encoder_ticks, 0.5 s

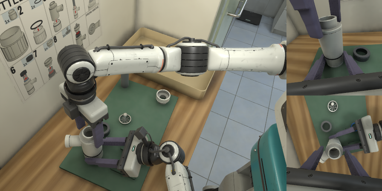R joints 81 -2 -56 44 58 -105 -17, 596 -44 137, 0 1 -100, -82 57 0, 72. L joints 39 5 -72 88 -23 -72 -105, 593 -44 30, 90 -6 -42, -7 -100 0, 58. Torso joints 389. Base. Camera 423 278 711, 7 -65 -75, -98 -18 7
2968,2027,1408,2548,2713,849,1857,72,2493,2110,1230,3048,1789,1226,850,58,389,0,0,2048

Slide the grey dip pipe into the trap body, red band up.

2993,2036,1343,2547,2777,867,1222,72,2492,2110,1229,3047,1787,1228,852,48,390,0,0,2048
